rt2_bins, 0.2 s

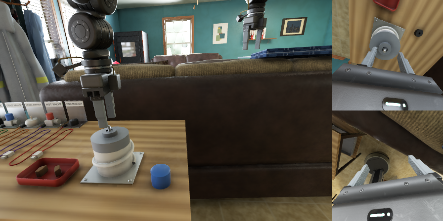R 486 -334 316, 0 0 -100, 0 -100 0, 110. L 527 366 152, 0 0 -100, 78 -63 0, 58. Camera 105 500 311, 74 -59 -33, -64 -77 -5

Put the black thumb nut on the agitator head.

0 128 128 128 128 128 128 0 161 119 129 128 128 193 149
